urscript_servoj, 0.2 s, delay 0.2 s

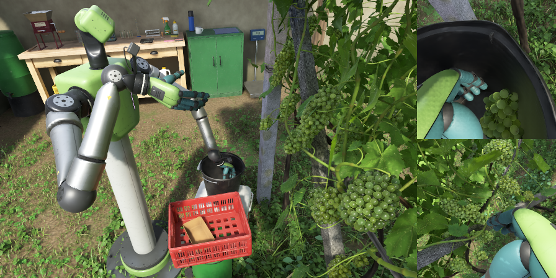R joints 65 43 -23 129 62 -84 138, 504 -114 1343, 38 92 -12, 81 -39 -44, 96, tips 15 -12 123, 21 106 124, 4 106 125, -13 107 122, -28 104 102. L joints 42 35 -109 54 24 -34 153, 471 364 524, 15 -30 -94, -37 -90 23, 83, tips 15 -1 124, 21 -100 125, 4 -99 124, -12 -94 122, -28 -100 105. Camera 823 -783 1635, -32 77 -55, 93 35 -5
servoj([1.1278, 0.7452, -0.3971, 2.2459, 1.0762, -1.4620, 2.4026]) # right
rq_move(0) # right
set_thumb([0.015, -0.012, 0.123]) # right
set_index([0.021, 0.106, 0.124]) # right
set_middle([0.004, 0.106, 0.125]) # right
set_ring([-0.013, 0.107, 0.122]) # right
set_little([-0.028, 0.104, 0.102]) # right
servoj([0.7324, 0.6108, -1.9079, 0.9405, 0.4248, -0.5987, 2.6682]) # left
rq_move(35) # left
set_thumb([0.015, -0.001, 0.124]) # left
set_index([0.021, -0.100, 0.125]) # left
set_middle([0.004, -0.099, 0.124]) # left
set_ring([-0.012, -0.094, 0.122]) # left
set_little([-0.028, -0.100, 0.105]) # left

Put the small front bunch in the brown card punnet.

servoj([0.8912, 0.8323, -1.9237, 1.3642, 0.4412, -0.7952, 2.6446]) # left
rq_move(54) # left
set_thumb([0.016, -0.001, 0.124]) # left
set_index([0.021, -0.092, 0.125]) # left
set_middle([0.004, -0.092, 0.125]) # left
set_ring([-0.012, -0.093, 0.122]) # left
set_little([-0.028, -0.097, 0.106]) # left
